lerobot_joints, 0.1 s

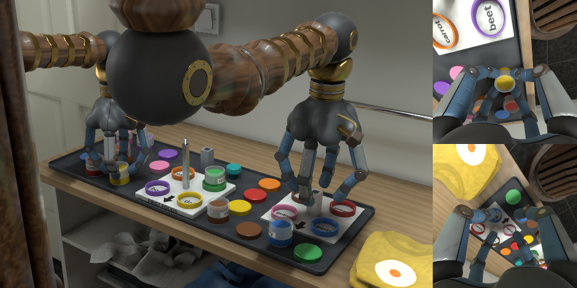R joints 15 -7 -8 99 -1 -92 -97, 481 -281 122, 0 0 -100, 0 100 0, 62, tips 0 -41 179, 41 0 179, 0 41 179, -41 0 179. L joints -2 -5 -3 86 0 -81 32, 482 206 43, 0 0 -100, -89 -45 0, 40, tips 0 30 178, 30 0 178, 1 -29 178, -29 0 178. Torso joints 763. Base. Camera -342 -539 571, 80 46 -39, 50 -86 1
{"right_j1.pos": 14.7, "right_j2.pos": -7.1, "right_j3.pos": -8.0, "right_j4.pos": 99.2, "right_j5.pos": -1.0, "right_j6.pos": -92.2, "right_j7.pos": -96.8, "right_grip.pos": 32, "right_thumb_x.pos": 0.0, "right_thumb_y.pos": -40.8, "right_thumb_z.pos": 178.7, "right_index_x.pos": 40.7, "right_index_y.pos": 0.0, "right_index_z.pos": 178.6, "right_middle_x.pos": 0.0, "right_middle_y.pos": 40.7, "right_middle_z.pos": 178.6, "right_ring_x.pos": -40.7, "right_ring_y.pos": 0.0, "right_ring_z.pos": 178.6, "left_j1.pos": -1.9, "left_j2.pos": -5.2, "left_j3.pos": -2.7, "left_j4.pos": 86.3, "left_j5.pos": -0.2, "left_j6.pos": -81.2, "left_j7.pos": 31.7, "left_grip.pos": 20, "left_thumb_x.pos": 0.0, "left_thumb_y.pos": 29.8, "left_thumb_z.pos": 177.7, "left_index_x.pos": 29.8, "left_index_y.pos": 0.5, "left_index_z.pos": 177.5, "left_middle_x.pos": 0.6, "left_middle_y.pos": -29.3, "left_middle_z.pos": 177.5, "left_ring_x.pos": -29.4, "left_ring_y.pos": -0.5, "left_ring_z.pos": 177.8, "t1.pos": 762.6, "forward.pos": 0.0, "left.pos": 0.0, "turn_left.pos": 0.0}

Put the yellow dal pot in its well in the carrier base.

{"right_j1.pos": 14.7, "right_j2.pos": -7.1, "right_j3.pos": -8.0, "right_j4.pos": 99.2, "right_j5.pos": -1.0, "right_j6.pos": -92.2, "right_j7.pos": -96.9, "right_grip.pos": 32, "right_thumb_x.pos": 0.0, "right_thumb_y.pos": -40.8, "right_thumb_z.pos": 178.7, "right_index_x.pos": 41.0, "right_index_y.pos": 0.0, "right_index_z.pos": 178.7, "right_middle_x.pos": 0.0, "right_middle_y.pos": 41.0, "right_middle_z.pos": 178.7, "right_ring_x.pos": -41.0, "right_ring_y.pos": 0.0, "right_ring_z.pos": 178.7, "left_j1.pos": -2.0, "left_j2.pos": -5.6, "left_j3.pos": -2.8, "left_j4.pos": 87.5, "left_j5.pos": -0.3, "left_j6.pos": -82.1, "left_j7.pos": 31.8, "left_grip.pos": 13, "left_thumb_x.pos": 0.0, "left_thumb_y.pos": 17.6, "left_thumb_z.pos": 171.7, "left_index_x.pos": 10.7, "left_index_y.pos": -0.1, "left_index_z.pos": 168.6, "left_middle_x.pos": -0.1, "left_middle_y.pos": -10.7, "left_middle_z.pos": 168.7, "left_ring_x.pos": -9.7, "left_ring_y.pos": -0.2, "left_ring_z.pos": 168.2, "t1.pos": 762.6, "forward.pos": 0.0, "left.pos": 0.0, "turn_left.pos": 0.0}
